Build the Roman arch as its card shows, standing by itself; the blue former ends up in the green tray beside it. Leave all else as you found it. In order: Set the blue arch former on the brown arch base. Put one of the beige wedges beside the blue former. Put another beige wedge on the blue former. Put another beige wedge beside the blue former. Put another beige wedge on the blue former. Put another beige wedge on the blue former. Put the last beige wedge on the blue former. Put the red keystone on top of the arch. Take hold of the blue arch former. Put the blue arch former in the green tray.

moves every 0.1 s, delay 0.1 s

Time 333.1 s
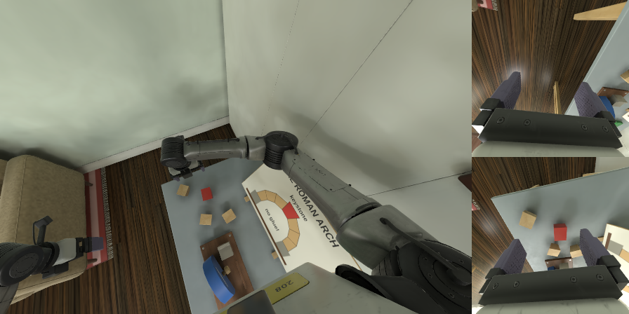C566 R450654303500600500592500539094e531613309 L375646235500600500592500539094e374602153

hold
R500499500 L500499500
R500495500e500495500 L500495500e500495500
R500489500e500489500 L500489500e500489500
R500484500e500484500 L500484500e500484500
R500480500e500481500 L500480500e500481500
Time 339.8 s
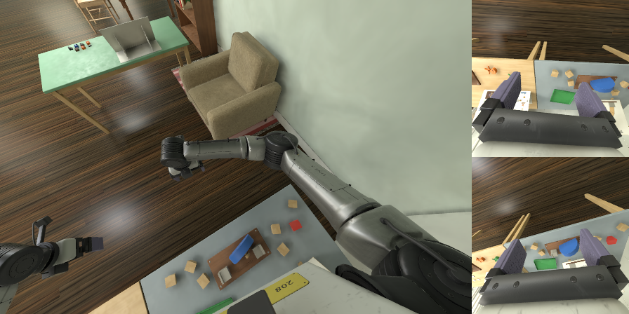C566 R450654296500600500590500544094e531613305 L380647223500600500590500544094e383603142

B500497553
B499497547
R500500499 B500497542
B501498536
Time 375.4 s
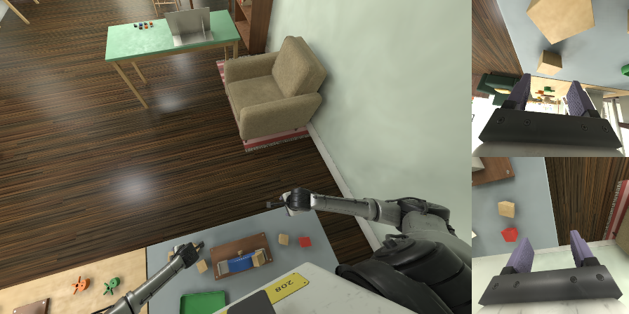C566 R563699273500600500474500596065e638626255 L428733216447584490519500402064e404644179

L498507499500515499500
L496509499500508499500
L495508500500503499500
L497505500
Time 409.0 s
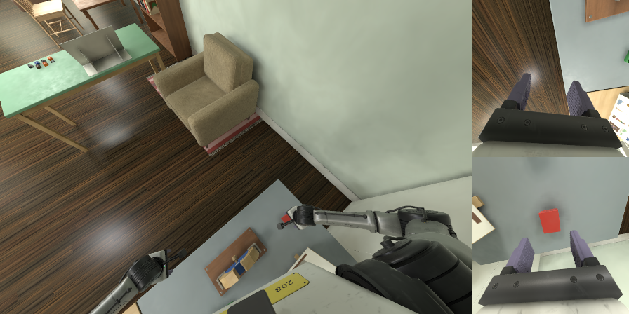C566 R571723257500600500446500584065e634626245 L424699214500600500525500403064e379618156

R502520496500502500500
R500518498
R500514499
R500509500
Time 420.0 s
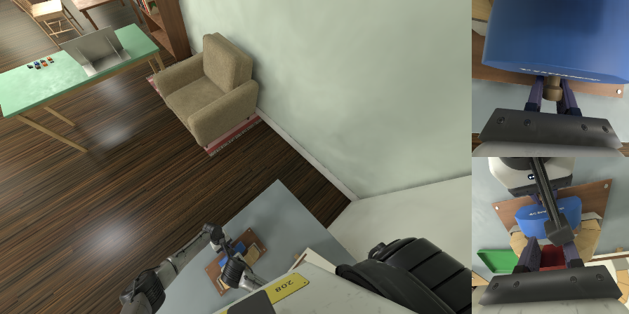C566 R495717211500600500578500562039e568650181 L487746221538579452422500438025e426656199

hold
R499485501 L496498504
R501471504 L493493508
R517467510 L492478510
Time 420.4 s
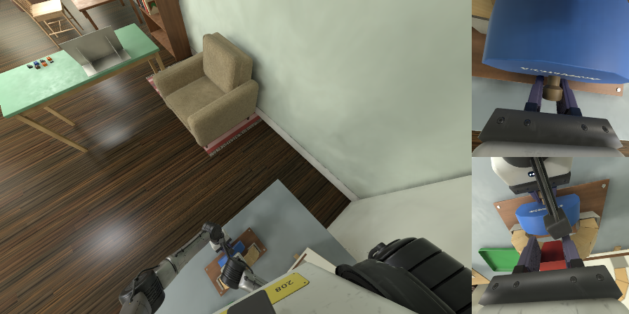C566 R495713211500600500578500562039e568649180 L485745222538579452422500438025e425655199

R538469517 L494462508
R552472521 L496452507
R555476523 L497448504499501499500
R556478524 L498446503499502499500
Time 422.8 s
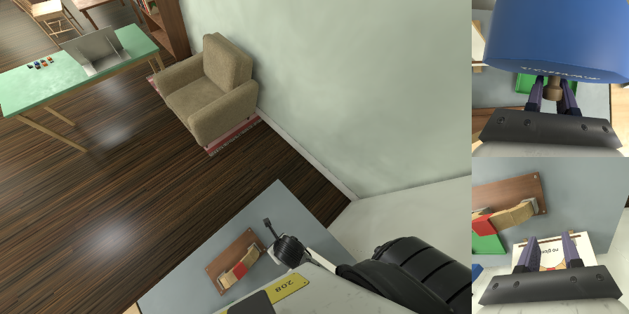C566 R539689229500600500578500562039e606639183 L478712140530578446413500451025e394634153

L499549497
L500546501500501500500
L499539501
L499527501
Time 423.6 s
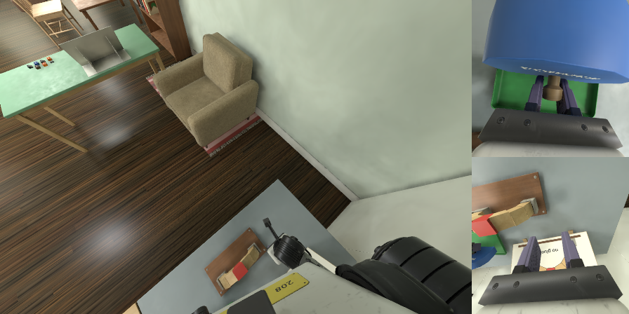C566 R539689229500600500578500562039e606639183 L478740138529578445412500453025e407645158

hold
hold
L500505500
L499511500499501500500
L500515500
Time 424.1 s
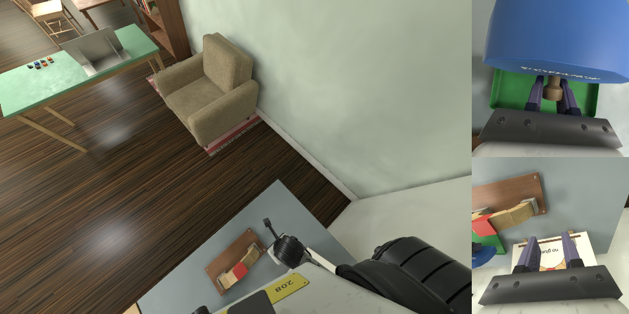C566 R539689229500600500578500562039e606639183 L477742138528578445411499454025e408646159

L500515500
L500512500
L500508500500501500523
hold
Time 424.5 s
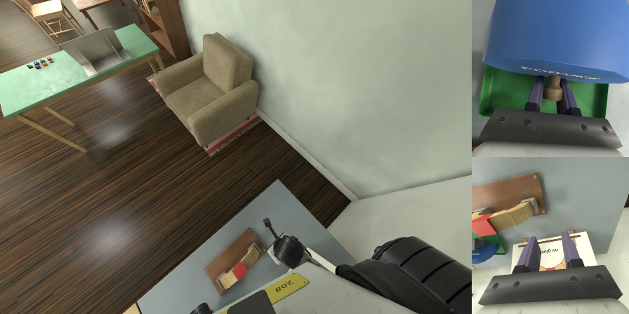C566 R539689229500600500578500562039e606639183 L478748138528578444411499454025e412649160

hold
hold
hold
hold
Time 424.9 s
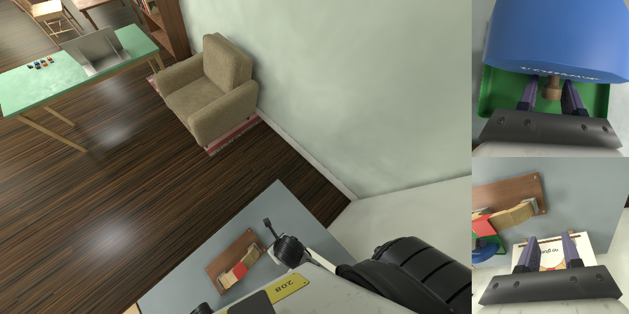C566 R539689229500600500578500562039e606639183 L478748138528578444411499455044e412649161

hold
hold
L497488505
L494474511
L491460515
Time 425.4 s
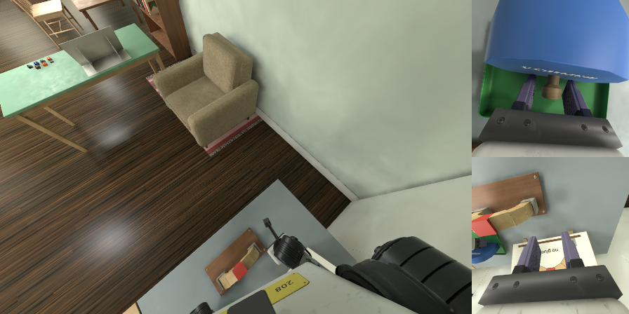C566 R539689229500600500578500562039e606639183 L477746139528578444411499455048e410648161

L491451516
L493452514
L494461512
L497473508
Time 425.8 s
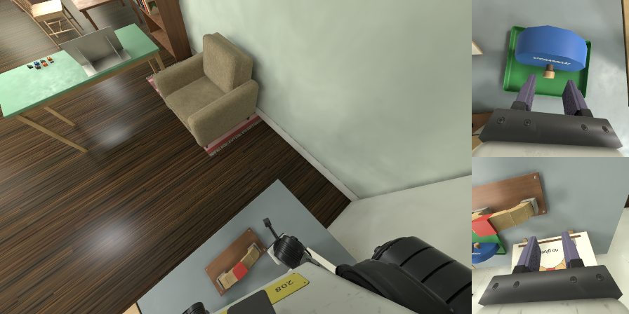C566 R539689229500600500578500562039e606639183 L473725146528578444411499454048e396638160

L498483505
hold
L499498500
hold
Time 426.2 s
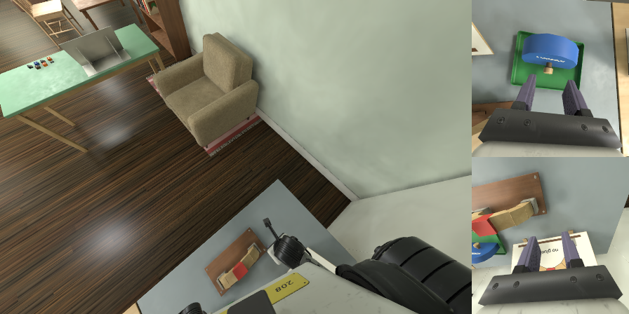C566 R539689229500600500578500562039e606639183 L473719148528578444411499454048e394636160

hold
hold
hold
hold
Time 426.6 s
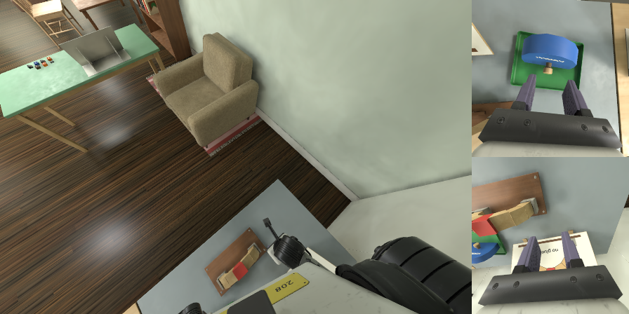C566 R539689229500600500578500562039e606639183 L472719147528578444411499455048e394636159

hold
hold
hold
hold
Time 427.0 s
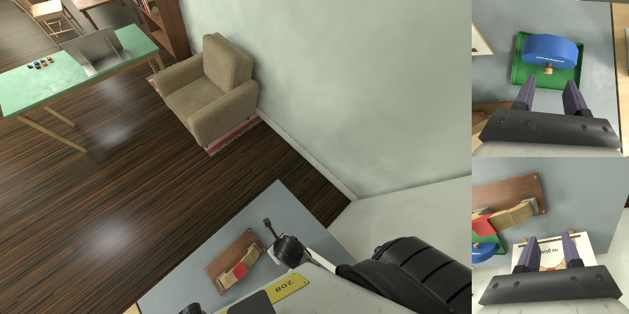C566 R539689229500600500578500562039e606639183 L472719147528578444411499455048e394636159

done
